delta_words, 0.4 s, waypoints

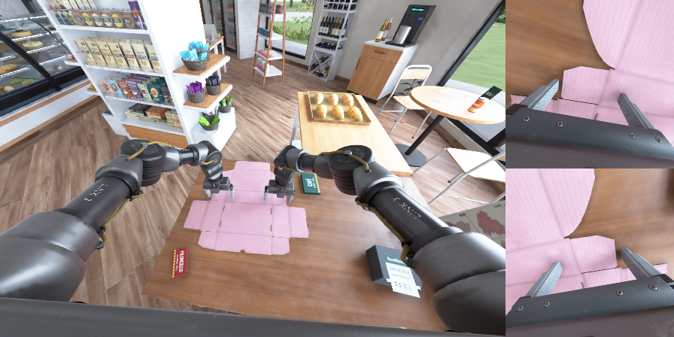R 123 718 461, -5 100 1, 100 5 -8, 110. L -161 719 484, 5 100 0, 100 -5 -9, 110. Base. Camera 733, 0 73 68, 100 0 0

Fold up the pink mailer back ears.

R left 8 down 1 tipaway 0 open 1 L right 6 down 2 near 1 tipaway 0 close 1 B500500500
